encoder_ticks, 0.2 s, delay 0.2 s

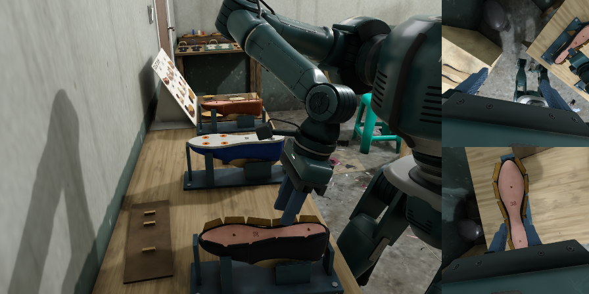R joints 112 10 -111 112 -93 76 -59, 396 -10 164, 31 -12 -94, -35 -94 0, 35. L joints -11 129 44 113 -44 97 -135, 324 262 404, 0 0 -100, 0 -100 0, 110. Torso joints 370. Base. Camera 712 411 541, -38 -82 -43, -90 44 -5
3321,2162,785,3328,991,2916,1381,35,1919,3513,2545,3333,1549,3148,513,110,370,0,0,2048

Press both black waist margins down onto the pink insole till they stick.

3278,2201,809,3285,1065,2897,1285,67,1920,3512,2545,3334,1549,3148,512,110,370,0,0,2048
